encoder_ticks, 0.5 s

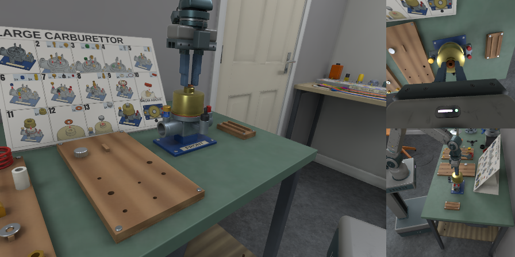R joints 18 26 -13 92 6 63 -9, 528 -240 152, 0 0 -100, -39 -92 0, 21. Torso joints 484. Camera 236 237 243, 46 -81 -36, -85 -52 7
2251,2344,1905,3094,2118,2762,1942,21,484

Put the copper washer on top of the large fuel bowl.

2252,2347,1905,3098,2119,2755,1941,18,484
